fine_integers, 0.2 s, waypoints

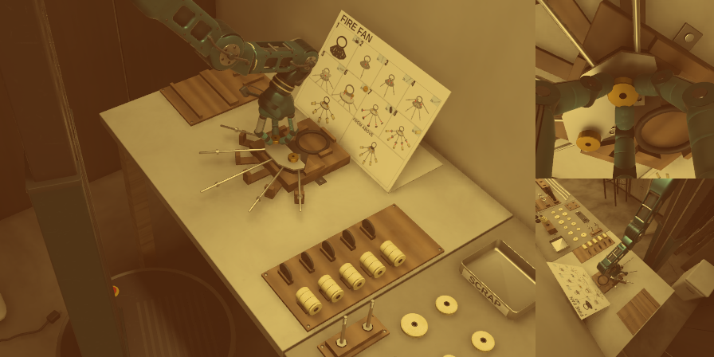R 423 125 65, 1 -1 -100, 95 31 0, 20, tips 0 -20 151, 15 9 151, -15 9 151. Base. Camera 13 -1200 1324, 20 67 -71, 96 -27 1
42304,12459,6495,18445,25325,-10,1989,0,-1954,15107,1522,879,15125,-1526,881,15058,0,0,0

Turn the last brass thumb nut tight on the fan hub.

42221,12510,6604,28377,13531,-60,520,0,-658,14478,-126,-134,14129,-60,59,14166,38,-1,-3
